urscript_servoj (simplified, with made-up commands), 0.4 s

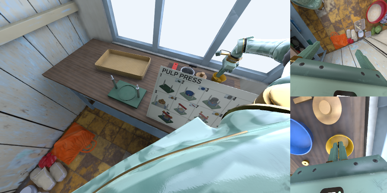R joints 84 83 -106 52 -91 76 -95, 341 -718 61, -1 2 -100, 62 -78 -2, 5. L joints 104 3 70 104 29 137 18, 326 553 330, 0 0 -100, 0 100 0, 110. Torso joints 276. Base. Head -28 58. Camera 152 -32 556, 47 -25 -85, -47 -88 0
right: servoj([1.4648, 1.4492, -1.8550, 0.9130, -1.5951, 1.3303, -1.6578])
right: rq_move(242)
left: servoj([1.8220, 0.0560, 1.2296, 1.8205, 0.4988, 2.3956, 0.3196])
left: rq_move(0)
set_torso([0.276])
set_base([0.000, 0.000, 0.0000])
set_head([-0.4898, 1.0122])

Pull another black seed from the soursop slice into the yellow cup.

right: servoj([1.3744, 1.4022, -1.8627, 0.8580, -1.4835, 1.2394, -1.6653])
right: rq_move(208)
set_base([0.000, 0.000, 0.0003])
set_head([-0.4872, 1.0116])
